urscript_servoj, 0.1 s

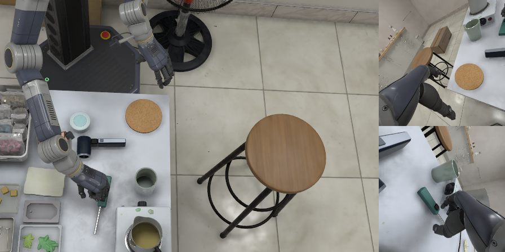R joints 58 41 -43 51 60 -50 -90, 580 -480 51, 30 -32 -90, 75 66 1, 30, tips 15 16 125, 15 78 126, 6 44 74, -10 40 66, -21 39 60. L joints -40 22 -13 94 -24 -91 48, 421 -81 147, 0 0 -100, -100 0 0, 96, tips 15 12 123, 21 -106 124, 4 -106 125, -13 -107 122, -28 -104 102. Torso joints 609. Camera 873 -707 1560, -15 38 -91, 72 68 16
servoj([1.0186, 0.7093, -0.7563, 0.8950, 1.0498, -0.8808, -1.5639]) # right
rq_move(175) # right
set_thumb([0.015, 0.016, 0.125]) # right
set_index([0.015, 0.078, 0.126]) # right
set_middle([0.006, 0.044, 0.074]) # right
set_ring([-0.010, 0.040, 0.066]) # right
set_little([-0.021, 0.039, 0.060]) # right
servoj([-0.7059, 0.3871, -0.2282, 1.6333, -0.4210, -1.5970, 0.8347]) # left
rq_move(0) # left
set_thumb([0.015, 0.012, 0.123]) # left
set_index([0.021, -0.106, 0.124]) # left
set_middle([0.004, -0.106, 0.125]) # left
set_ring([-0.013, -0.107, 0.122]) # left
set_little([-0.028, -0.104, 0.102]) # left
set_torso([0.609])

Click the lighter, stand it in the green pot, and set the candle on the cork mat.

servoj([1.0158, 0.7092, -0.7547, 0.8867, 1.0534, -0.8764, -1.5710]) # right
set_thumb([0.015, 0.016, 0.124]) # right
set_middle([0.006, 0.044, 0.075]) # right
set_ring([-0.010, 0.040, 0.065]) # right
set_little([-0.022, 0.040, 0.060]) # right
servoj([-0.7058, 0.3868, -0.2283, 1.6324, -0.4211, -1.5962, 0.8350]) # left
